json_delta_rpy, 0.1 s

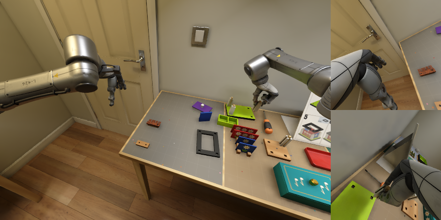R 747 -468 113, 0 0 -100, -15 -99 0, 7, tips 16 34 134, 17 64 136, 7 48 68, -11 46 60. L 604 241 238, 0 0 -100, -100 0 0, 104, tips 9 10 133, 25 -112 135, 7 -113 135, -11 -113 131. Camera 141 6 566, 75 5 -66, 7 -100 0

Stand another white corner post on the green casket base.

{"right": {"position": {"x": -0.2, "y": 0.2, "z": -10.0}, "grip": 0.00}}
